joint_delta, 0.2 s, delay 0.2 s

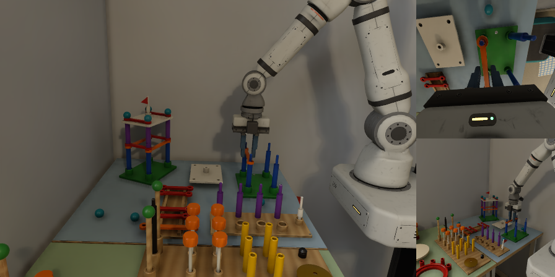R joints 9 15 127 0 38 80, 455 -63 109, 0 0 -100, -100 -2 0, 23. Torso joints 404. Camera 585 856 433, 0 -96 -29, -100 -1 4

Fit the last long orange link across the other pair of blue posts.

R451484443501573466500
